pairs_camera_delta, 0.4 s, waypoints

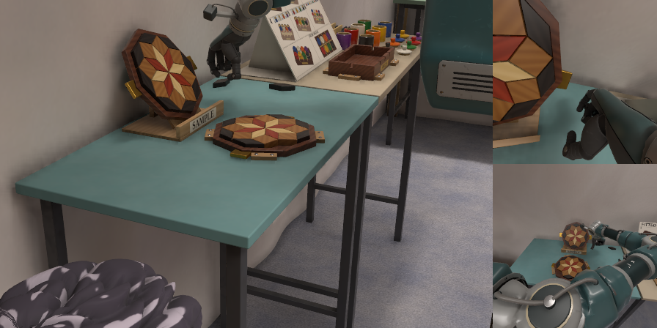R -51 -198 1533, 3 95 31, -58 -24 78, 24, tips 17 19 106, 17 74 107, 6 43 74, -10 41 65, -21 39 59. Base. Camera 479, 1 -92 -39

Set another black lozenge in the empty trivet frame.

position x=-13 y=-31 z=+160 rotation rx=+4.1 ry=+5.5 rz=+4.7 grip=-1 thumb thumb_x=-1 thumb_y=+0 thumb_z=+0 index index_x=+0 index_y=+1 index_z=+0 middle middle_x=+0 middle_y=+0 middle_z=+0 ring ring_x=+0 ring_y=+0 ring_z=+1 little little_x=+0 little_y=+0 little_z=+0 | base forward=+0 left=+0 turn_left=+0.0
